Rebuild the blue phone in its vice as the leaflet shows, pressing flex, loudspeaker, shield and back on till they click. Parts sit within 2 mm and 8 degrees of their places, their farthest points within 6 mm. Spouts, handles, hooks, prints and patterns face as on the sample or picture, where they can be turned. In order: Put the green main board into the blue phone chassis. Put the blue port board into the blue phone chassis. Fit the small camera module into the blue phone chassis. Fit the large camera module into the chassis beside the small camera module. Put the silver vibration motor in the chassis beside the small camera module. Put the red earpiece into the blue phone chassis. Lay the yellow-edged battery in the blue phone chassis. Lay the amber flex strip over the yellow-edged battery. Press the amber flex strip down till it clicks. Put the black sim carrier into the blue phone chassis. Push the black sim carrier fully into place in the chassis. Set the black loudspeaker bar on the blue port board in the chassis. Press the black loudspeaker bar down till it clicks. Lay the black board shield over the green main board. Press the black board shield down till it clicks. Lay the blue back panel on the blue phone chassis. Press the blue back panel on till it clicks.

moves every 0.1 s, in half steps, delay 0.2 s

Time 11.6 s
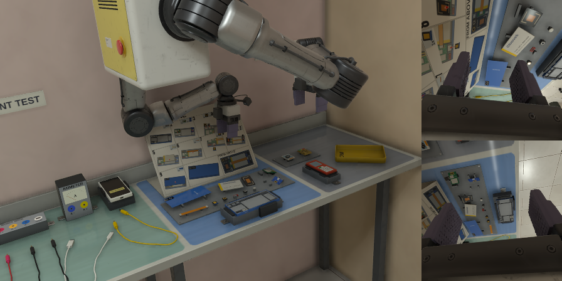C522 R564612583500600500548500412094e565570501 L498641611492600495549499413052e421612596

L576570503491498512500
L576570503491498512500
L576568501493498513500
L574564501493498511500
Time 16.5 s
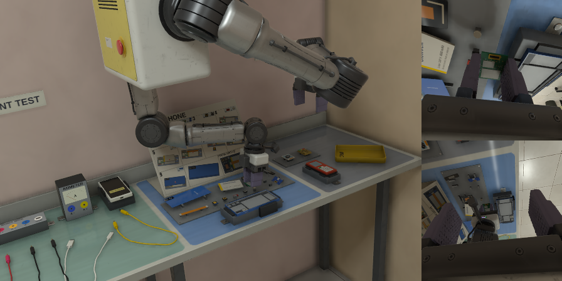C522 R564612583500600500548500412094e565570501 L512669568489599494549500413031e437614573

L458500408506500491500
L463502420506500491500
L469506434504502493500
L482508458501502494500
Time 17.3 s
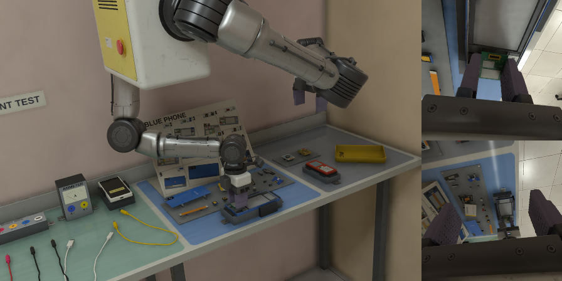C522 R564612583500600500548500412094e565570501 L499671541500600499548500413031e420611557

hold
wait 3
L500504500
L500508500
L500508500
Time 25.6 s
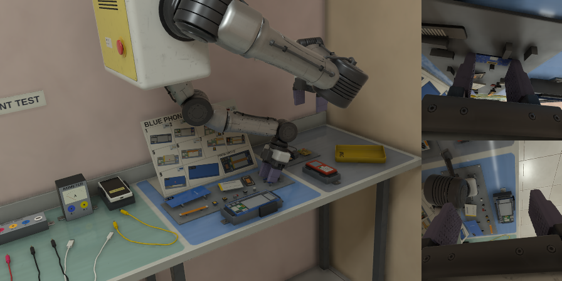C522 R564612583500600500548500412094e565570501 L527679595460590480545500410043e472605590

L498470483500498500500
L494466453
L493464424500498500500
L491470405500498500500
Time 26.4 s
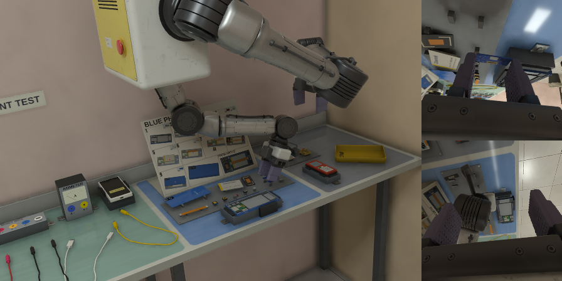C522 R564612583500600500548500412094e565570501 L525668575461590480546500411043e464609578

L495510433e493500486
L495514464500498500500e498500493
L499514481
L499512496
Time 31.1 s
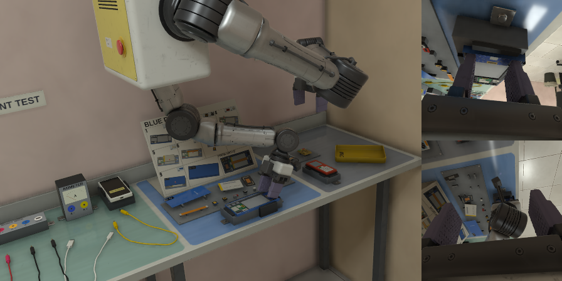C522 R564612583500600500548500412094e565570501 L523671554461590479549500413043e462610571

L502498500
L502496500
hold
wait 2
L500500500500500500503
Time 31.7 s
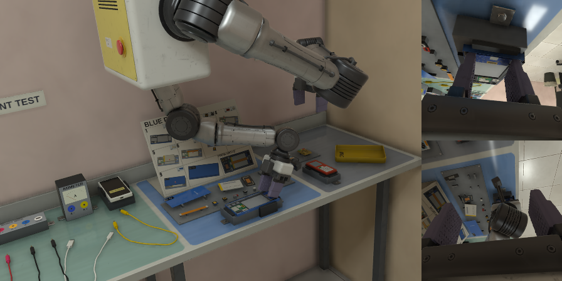C522 R564612583500600500548500412094e565570501 L523671554461590479549500413043e462610571

hold
hold
hold
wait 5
L500494500500500500483
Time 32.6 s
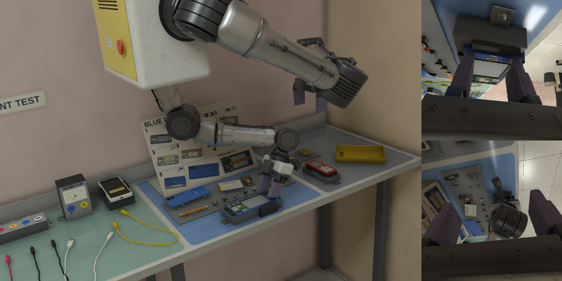C522 R564612583500600500548500412094e565570501 L523671554461590479549500413046e462610571

L500488500500504498500
L499488506501516494500
L494490509502532490500
L487490517505550487500
L481492524504566483500
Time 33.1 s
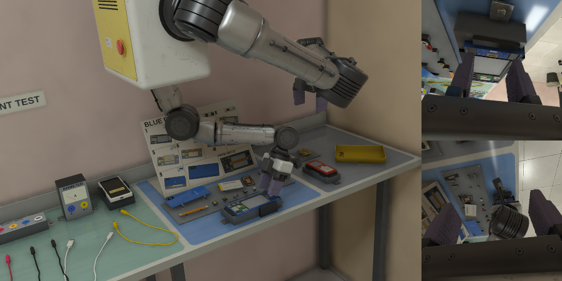C522 R564612583500600500548500412094e565570501 L523669555462590481544500410043e461610571

L478496527504574478500
L476500529500576477500
L476504529495574478500
L476506529493574480500
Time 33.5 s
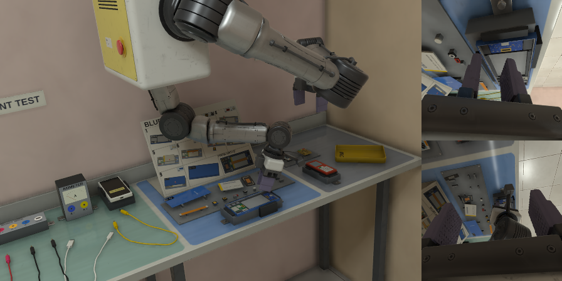C522 R564612583500600500548500412094e565570501 L519667560471596502495500400029e453612583

L474508528490574481500
L474512528489574481500
L472516528488570484500
L473520526487562488500
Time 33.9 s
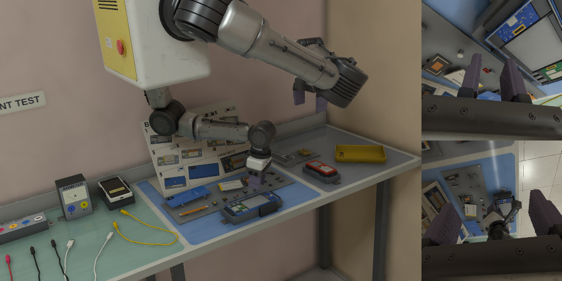C522 R564612583500600500548500412094e565570501 L515668565487599507449500414029e446612594

L480518520490544491500
L488512513493526494500
L494508507497514497500
L495506503498508500500
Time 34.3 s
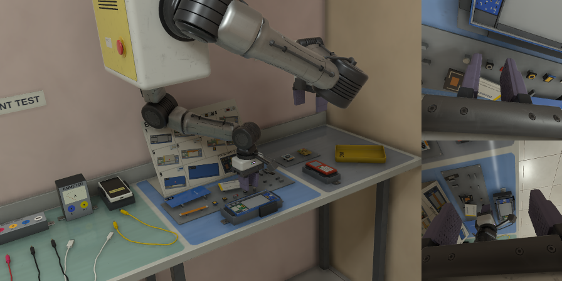C522 R564612583500600500548500412094e565570501 L509672571499600502416500446029e439609608

L498504501
hold
hold
hold
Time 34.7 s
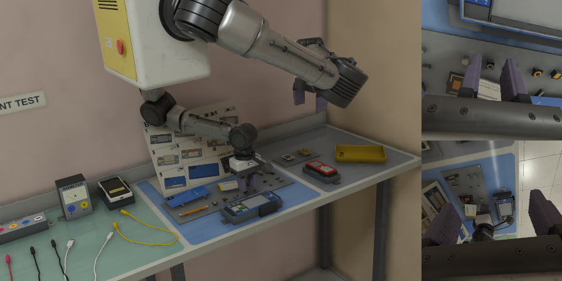C522 R564612583500600500548500412094e565570501 L508673571500600500413500450029e438609609

hold
L500510498500500500497
L500520498
L499522498
L500518498
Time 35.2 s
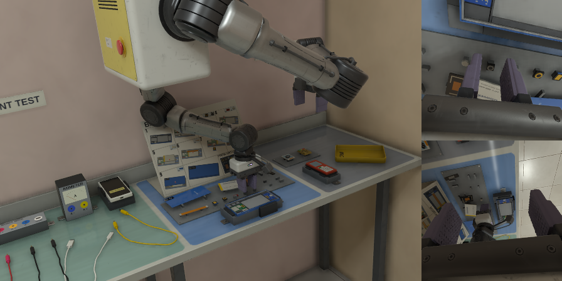C522 R564612583500600500548500412094e565570501 L508675571500600500413500450029e438609609

L500512500500500500497
L500506500
L500502500500500500497
hold
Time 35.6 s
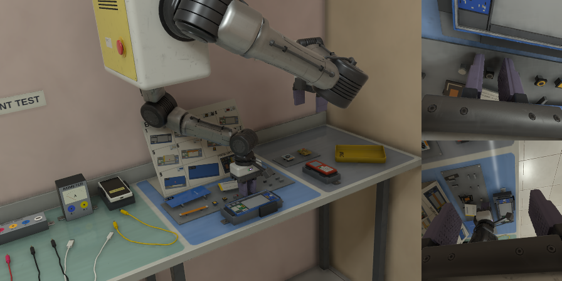C522 R564612583500600500548500412094e565570501 L508678571500600500413500450023e439609607

L500500500500500500497
hold
L500500500500500500497
hold
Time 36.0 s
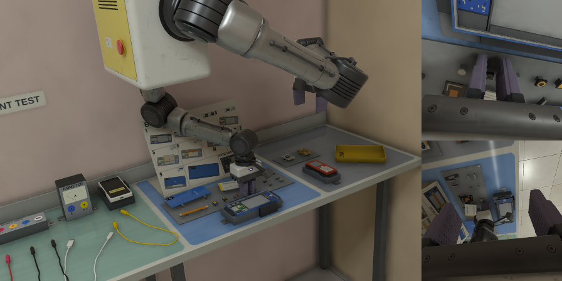C522 R564612583500600500548500412094e565570501 L508678571500600500413500450017e439609607

L500500500500500500497
hold
L500500500500500500497
hold
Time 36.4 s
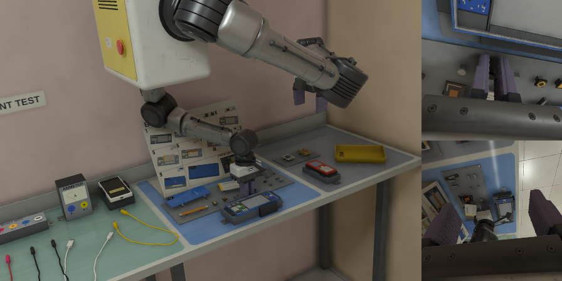C522 R564612583500600500548500412094e565570501 L508678571500600500413500450011e439609607

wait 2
L500496500
L500488500
L496480491
L491474477
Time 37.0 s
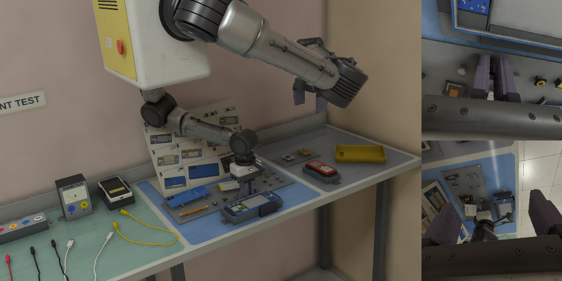C522 R564612583500600500548500412094e565570501 L508678571500600500413500450010e439609607

L481470452
L473468429
L465474412500502500500
L466482409
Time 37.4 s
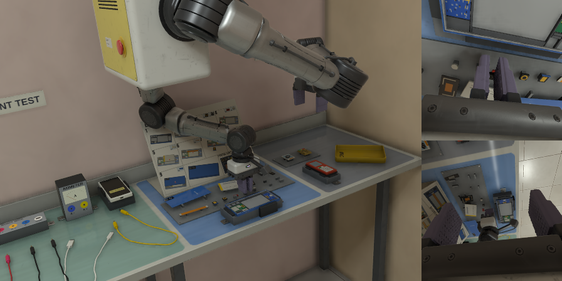C522 R564612583500600500548500412094e565570501 L506672564500600500413500450010e437610606

L471498422500502500500
L478510441
L486516467
L495514486
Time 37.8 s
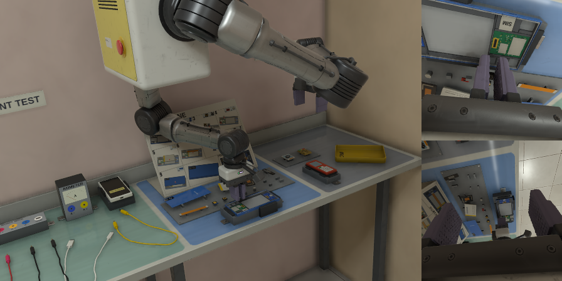C522 R564612583500600500548500412094e565570501 L498670546500600500413500451010e435613595

L499512498
L500508500
hold
L500502500
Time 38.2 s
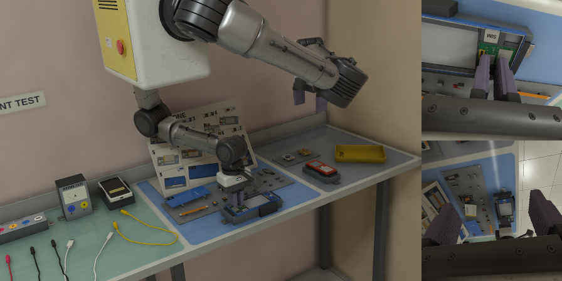C522 R564612583500600500548500412094e565570501 L498672544500600500413500451010e435613594

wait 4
L499504498
hold
L499506498
hold
hold
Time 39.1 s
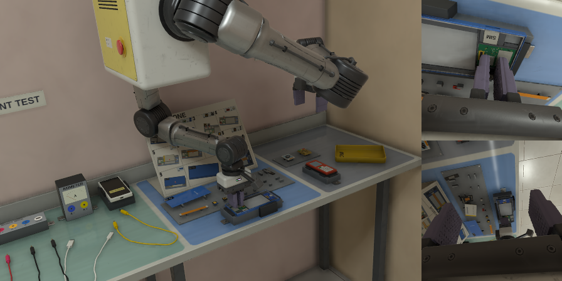C522 R564612583500600500548500412094e565570501 L498673544500600500413500451010e435613593

L500500500
hold
hold
L500500500500500500506
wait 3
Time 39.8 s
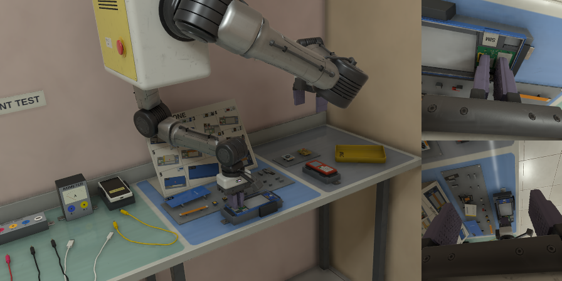C522 R564612583500600500548500412094e565570501 L498673543500600500413500451011e435613593

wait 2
L500492500
L500484500
L500476500
L500474500
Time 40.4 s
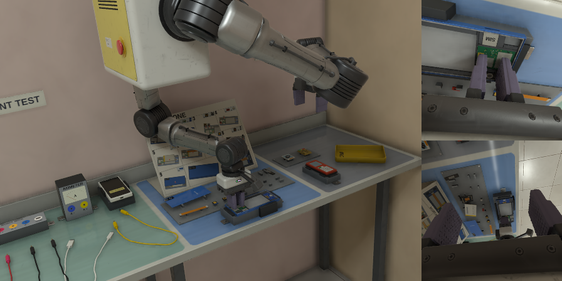C522 R564612583500600500548500412094e565570501 L498673543500600500413500451016e435613594

L500478502
L500486502
L500492500
hold
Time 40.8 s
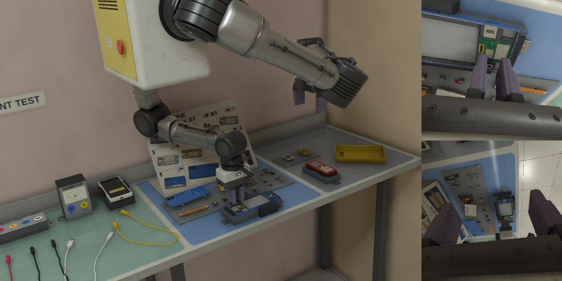C522 R564612583500600500548500412094e565570501 L498667544500600500413500451016e434613595

L500498498
L500498500
hold
hold
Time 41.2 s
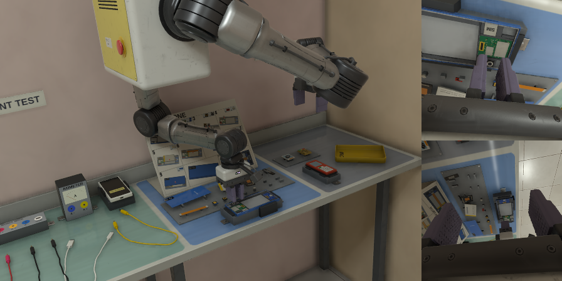C522 R564612583500600500548500412094e565570501 L498667543500600500413500451016e434613594

hold
R500494500e500492500 L500494500e505492505
R500482500e500480500 L500482500e505480505
R502466500e500468500 L502468500e501466502
R500456500e500460500 L502456500e500460500
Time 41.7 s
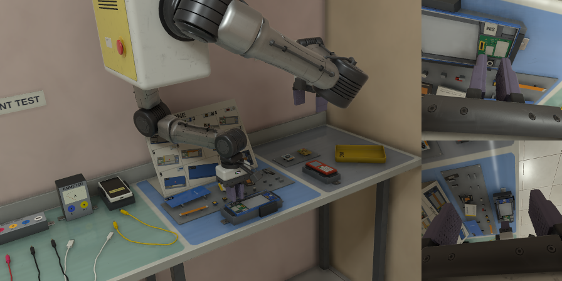C522 R564611583500600500548500412094e565570501 L498666543500600500413500451016e435612595

R500446500e502454500 L500446500e500456502
R500448500e502454500 L500448500e500456502
R500454500e500456500 L500454502e500456500
R498460500e500458500 L500458500e500458500
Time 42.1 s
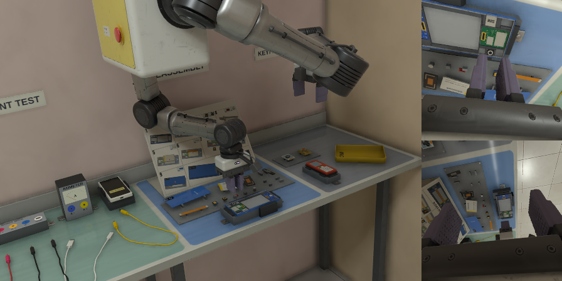C522 R564601583500600500548500412094e565559501 L498655543500600500413500451016e435602595

R500458500e500458500 L500458500e500458500
R500458500e500458500 L500458500e500458500
R500458500e500456500 L500458500e500458500
R500460500e500458500 L500460500e500458500
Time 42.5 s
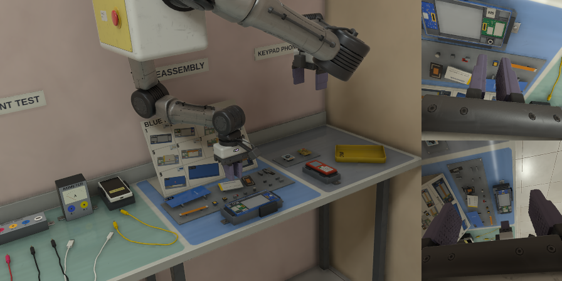C522 R564593583500600500548500412094e565553501 L498647544500600500413500451016e435595595

R500458500e500458500 L500460500e500458500
R500458500e500458500 L500458500e500458500
R500458500e500458500 L500458500e500458500
R500460500e500458500 L500460500e500458500
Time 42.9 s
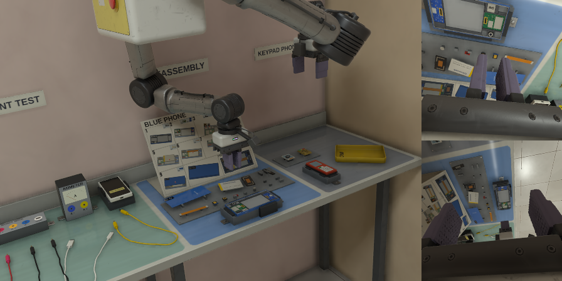C522 R564584583500600500548500412094e565544501 L498639544500600500413500451016e435586595

R500466500e498460500 L500466500e500458498
R500476500e496468499 L500476500e500462498
hold
hold
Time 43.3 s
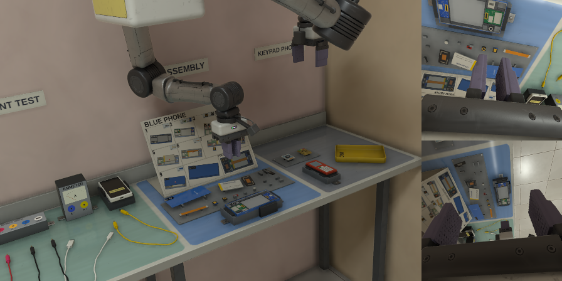C522 R564575583500600500548500412094e565535501 L498630544500600500413500451016e435578595

hold
hold
hold
hold
